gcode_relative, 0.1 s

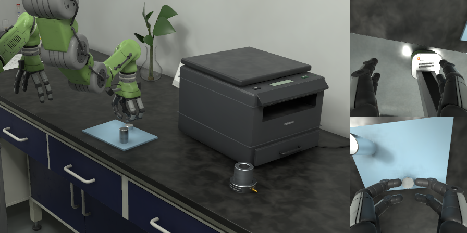R 547 -21 864, 0 0 -100, 16 99 0, 24, tips 18 -20 130, 18 20 131, -18 20 131, -18 -20 131. L 360 279 940, 0 0 -100, 0 -100 0, 126, tips 18 74 147, 18 -74 147, -18 -74 147, -18 74 147. Base. Camera -860 -1364 1630, 73 58 -36, 63 -78 2

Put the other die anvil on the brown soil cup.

T1 G91 G1 X-0.6 Y-0.1 Z0.1 A0.0 B0.0 C0.0 S24.0
